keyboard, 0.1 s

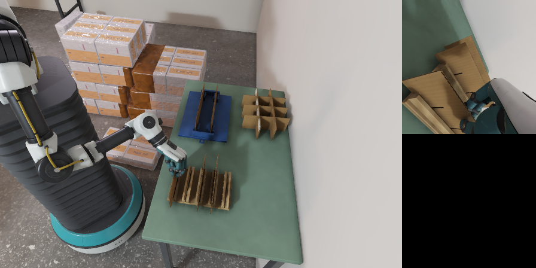R -62 828 504, -2 88 -47, 99 -4 -11, 0, tips 15 37 124, 24 52 125, 6 52 125, -10 40 65, -21 40 59. Base. Camera 917, 3 76 65, 100 -4 0

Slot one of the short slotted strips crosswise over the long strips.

> r6 ring 0 0 -1
